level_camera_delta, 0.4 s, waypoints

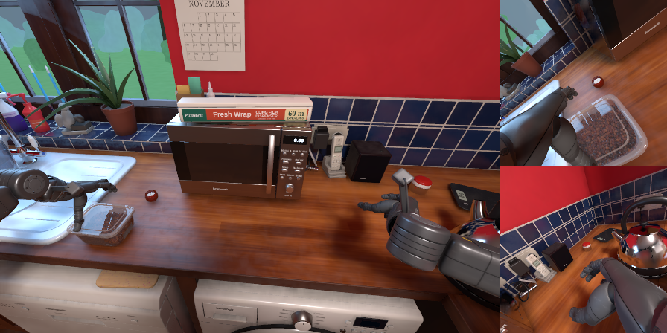R 331 397 407, -21 57 79, 97 0 26, 60, tips 15 9 125, 23 84 126, 6 84 126, -10 40 66, -21 39 60. L -473 489 469, 4 100 2, -10 2 -99, 96, tips 15 35 108, 21 -128 108, 4 -129 110, -13 -129 106, -30 -124 85. Base. Head 0 34. Camera 1495, 0 57 82, 100 0 0

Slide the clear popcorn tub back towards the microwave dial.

R500500500500500500501t500500500i500500500r500500500l501500500 L490503500498502504500t500500500i500500500m500500500r500500500l500500499 B500500500 E500501
